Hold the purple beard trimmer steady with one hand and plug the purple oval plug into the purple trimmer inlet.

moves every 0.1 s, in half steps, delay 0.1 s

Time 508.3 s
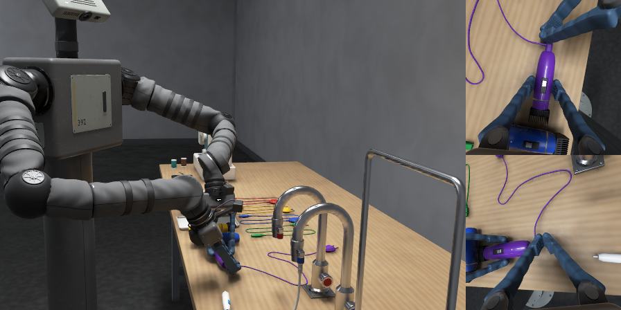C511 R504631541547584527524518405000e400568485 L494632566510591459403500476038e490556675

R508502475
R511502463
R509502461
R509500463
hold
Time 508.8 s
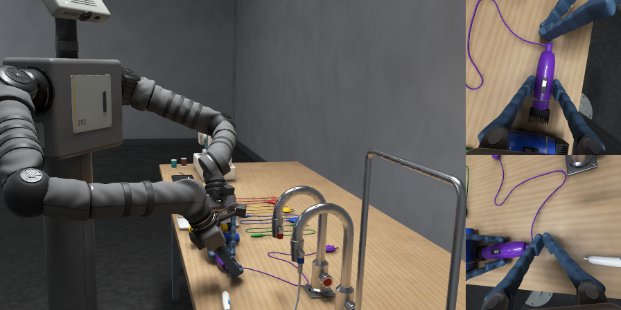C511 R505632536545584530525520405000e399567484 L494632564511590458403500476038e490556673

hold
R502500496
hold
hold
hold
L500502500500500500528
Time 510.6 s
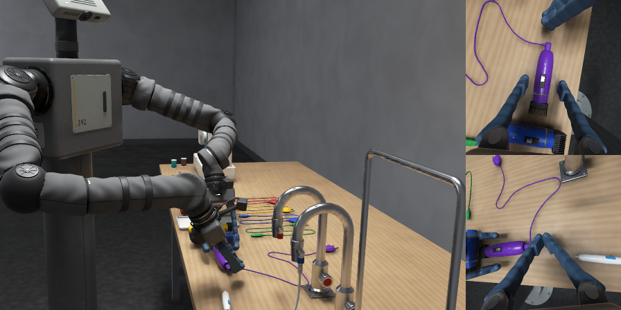C511 R505625533546584530525520405000e399564482 L493627567511590457403500476066e491554676

R434414461500500500540 L498402552
R432426462500500500540 L500410550
R435438465500498502530 L504420546e504444546
R445448471 L503432538
R454456474 L505444534
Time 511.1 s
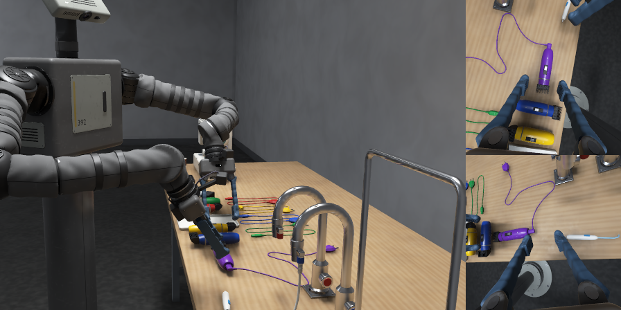C511 R493609525546584530525520405050e388555472 L493608577511590457403501476066e492543687

R466468483 L502460524
R479482490502500500500 L501476514
hold
hold
hold
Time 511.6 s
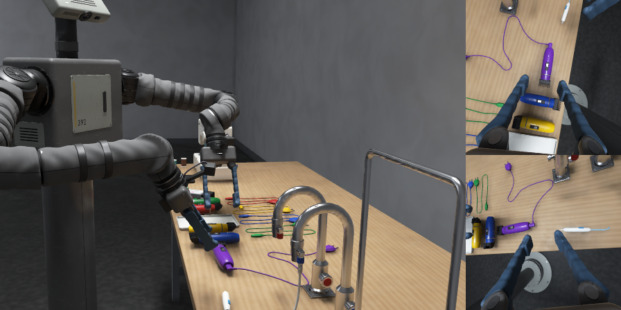C511 R487604522546583530525520405050e381551469 L494602580511590458403500476066e492538691

hold
hold
hold
hold
hold
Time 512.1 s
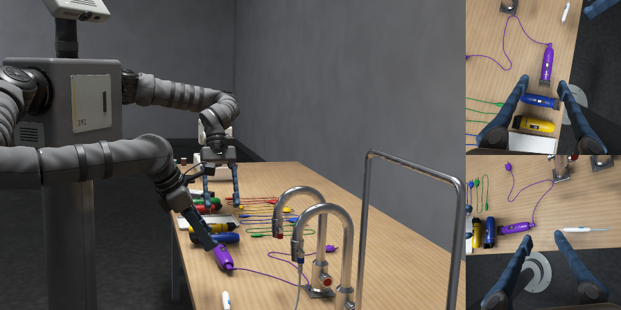C511 R487604522546583530525521405050e381551469 L494602580511590458403500476066e492538691

hold
hold
hold
hold
hold
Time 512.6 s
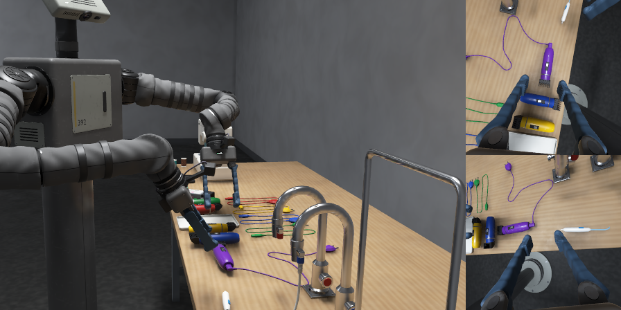C511 R487604522546583530525521405050e381551469 L494602580511590458403500476066e492538691

done
